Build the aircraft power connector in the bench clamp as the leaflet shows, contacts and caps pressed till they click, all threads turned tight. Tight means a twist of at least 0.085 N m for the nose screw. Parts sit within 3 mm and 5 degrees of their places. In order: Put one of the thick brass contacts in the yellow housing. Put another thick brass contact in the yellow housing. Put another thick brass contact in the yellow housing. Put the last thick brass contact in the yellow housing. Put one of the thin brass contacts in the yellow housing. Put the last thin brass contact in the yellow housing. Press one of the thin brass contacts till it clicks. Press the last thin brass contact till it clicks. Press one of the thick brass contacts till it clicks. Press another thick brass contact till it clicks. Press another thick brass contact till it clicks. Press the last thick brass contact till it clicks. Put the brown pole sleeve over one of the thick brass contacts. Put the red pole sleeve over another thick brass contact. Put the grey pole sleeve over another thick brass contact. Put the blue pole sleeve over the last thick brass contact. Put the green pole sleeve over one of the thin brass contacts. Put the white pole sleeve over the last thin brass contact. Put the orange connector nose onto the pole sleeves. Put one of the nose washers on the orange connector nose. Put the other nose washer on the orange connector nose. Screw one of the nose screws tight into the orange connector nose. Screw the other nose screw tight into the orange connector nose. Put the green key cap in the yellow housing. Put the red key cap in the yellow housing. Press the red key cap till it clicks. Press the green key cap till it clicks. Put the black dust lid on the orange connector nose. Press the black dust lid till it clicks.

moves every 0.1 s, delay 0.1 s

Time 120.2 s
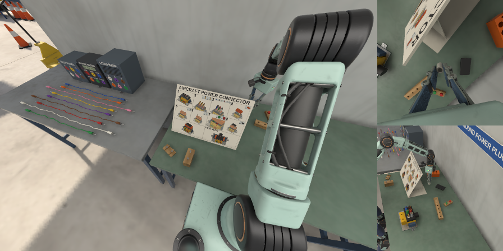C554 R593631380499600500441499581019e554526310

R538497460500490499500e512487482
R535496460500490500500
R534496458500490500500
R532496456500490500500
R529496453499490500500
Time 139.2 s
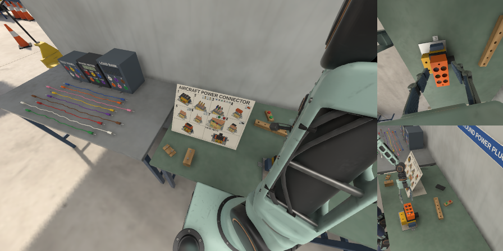C554 R608631309530595494520500598070e537504274

R448509518500490504500
R447508518500490504500
R447508517500490504500
R448508516500490505500
R447508516500490505500
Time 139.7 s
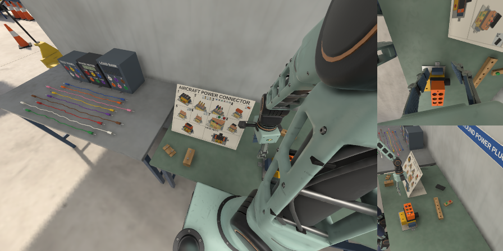C554 R579636318525597499501501600070e532503269

R447508516501490504500
R447508515500490504500
R446508515500490505500
R445508514500490505500
R446507512500490505500
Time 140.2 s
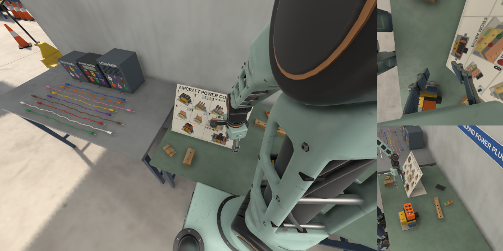C554 R551641326518598503482501598070e525504270

R446508511499490504500e481506506
R446508511499490504500e479507507
R445508509499490505500
R445508507499490505500
R445508506499490504500
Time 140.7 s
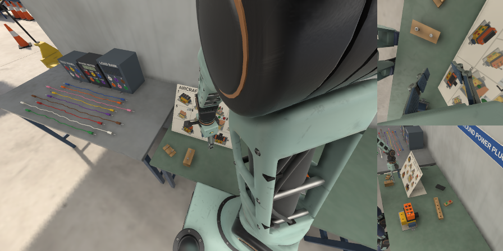C554 R521645331512599504464501593070e515508273

R444508505499490504500
R445508504499490504500
R445508503498490504500
R444508504498490504500
R447511504498491504500
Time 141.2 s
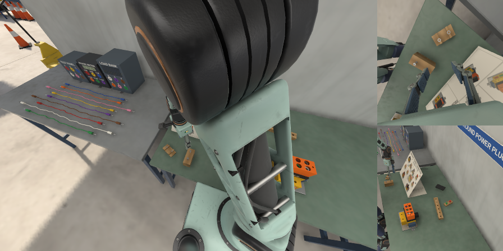C554 R491650333505600502447501585070e504513276

R452515503499491504500
R464519502499493503500
R481521502
R494517501
R499508501
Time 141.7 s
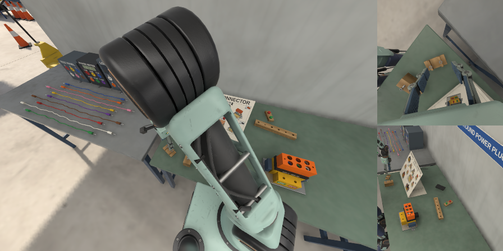C554 R469658334501600500437501577070e494522282

hold
hold
R500500500
hold
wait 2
R498509499500496501460
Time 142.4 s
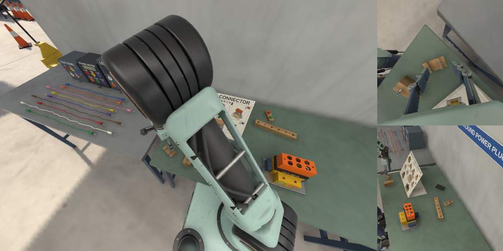C554 R469661334500600500437500577070e493523283

R496517497500493501460
R497517498500495500460
R499511499500498500465
R500505500
R500502500
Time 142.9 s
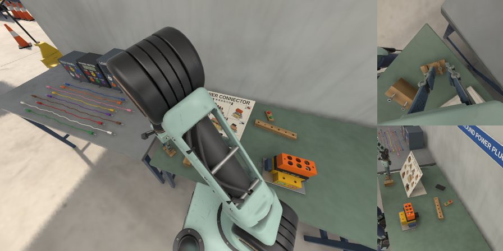C554 R468667333500600500431500573025e491526286

hold
hold
R500500500500500500486
hold
hold
hold
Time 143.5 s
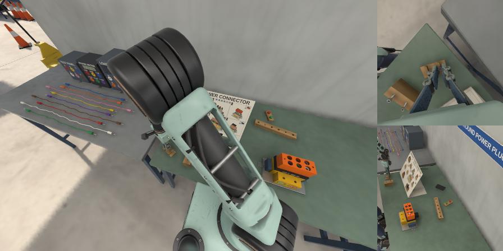C554 R468667333500600500431500573011e491527286

hold
R500497500
R501492500
R504479499
R510467498
R524464495500498500500
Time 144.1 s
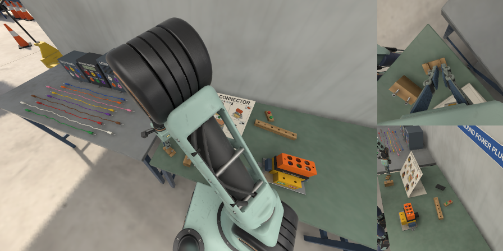C554 R469661333500600500431500573011e493524284

R538470492500496500500e529475483
R548480490500495500500
R553488489499495499500
R556493490499495499500
R556494490500494499500
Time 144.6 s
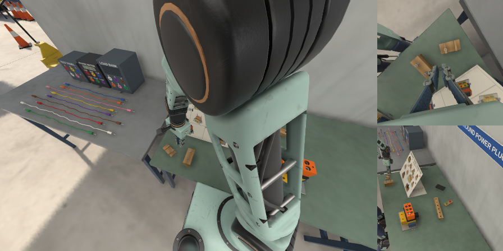C554 R492649329499600500426500567011e509511277

R554493489500494500500
R554493488499495500500
R554494489499495499500
R555494490500494499500
R555493490500494499500
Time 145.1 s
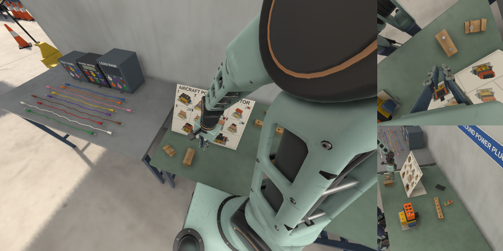C554 R522645323499600500419499559011e526504272

R554493489500495499500
R554493489500495499500
R554493490500495499500
R554494491500495499500
R555494490499495499500
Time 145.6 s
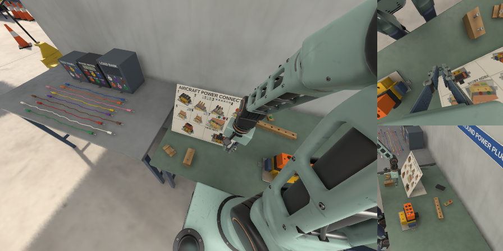C554 R552641318499600501414499551011e539501266

R555493490499495499500
R555493491500494499500
R556493490500494499500
R556494490500495498500
R555494491500495498500e508504515
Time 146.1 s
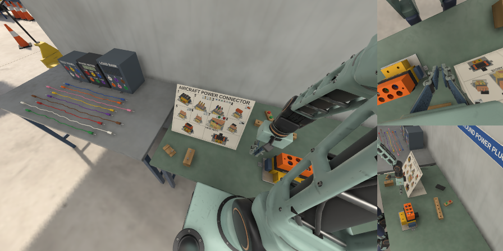C554 R581637312499600500409499542011e546501266

R556493491500495499500
R554493491500495499500
R551495491500495499500
R537501493500496499500
R522508496
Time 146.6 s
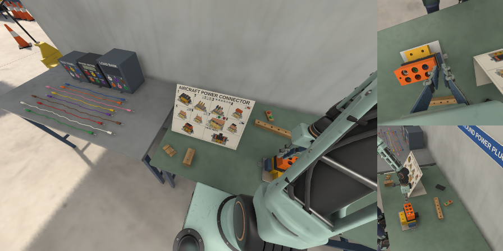C554 R610634307499600500406499533011e553504274

R509507499500499499500
hold
hold
hold
hold
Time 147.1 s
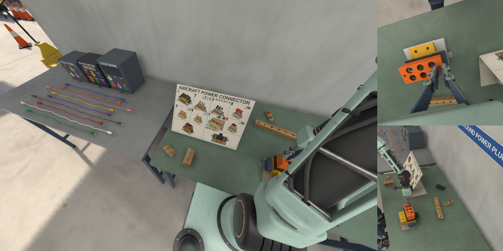C554 R614636306500600500405500532011e556506278

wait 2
R500502499499500500500
R500503498499500499500
R499502498
R499501499
R500501500
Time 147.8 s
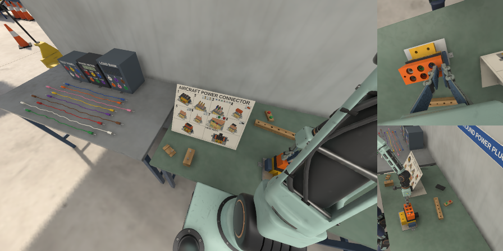C554 R613637306501600499405501532011e556506278

R501502501
R500502500
R500501500
hold
hold
R500500500500500500512
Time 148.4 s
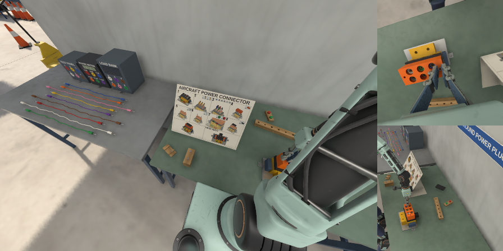C554 R613638306501600500405501532011e556506279

hold
hold
hold
R501500500
R500497500
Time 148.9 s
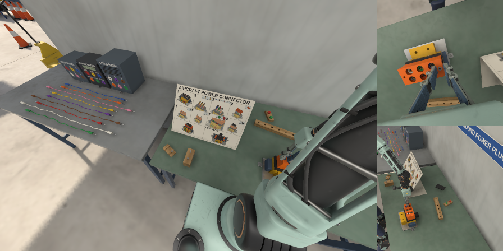C554 R613638306501600500405501532023e556506279

R496489501
R487478502
R473479504500501500500
R458492506500503500500
R448504508499503501500
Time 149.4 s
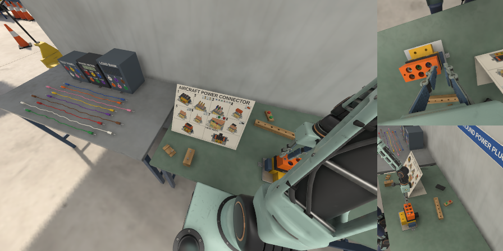C554 R608631307501600500405501533023e552503270

R446507509499503501500
R446507508500504501500
R446507508500504501500
R446507508500503500500
R447507509500503500500
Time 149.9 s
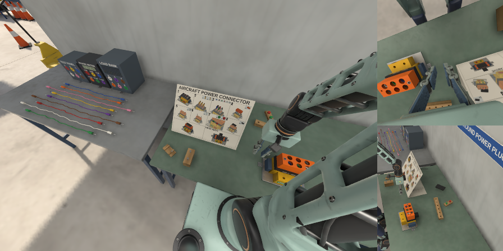C554 R579634311501600499408501539023e546500260

R446506509500504501500
R446506509500504501500
R447507509500503501500
R446507508500503502500
R446507509501504502500
